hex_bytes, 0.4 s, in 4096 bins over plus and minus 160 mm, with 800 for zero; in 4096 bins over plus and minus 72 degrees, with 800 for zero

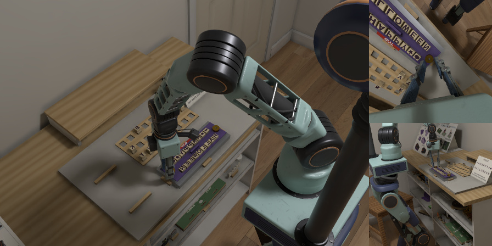R -74 1030 702, -2 100 -1, 31 0 -95, 31. Base. Camera 1095, -1 76 66, 100 2 0

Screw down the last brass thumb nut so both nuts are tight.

80E80274D800800800C4C800800800
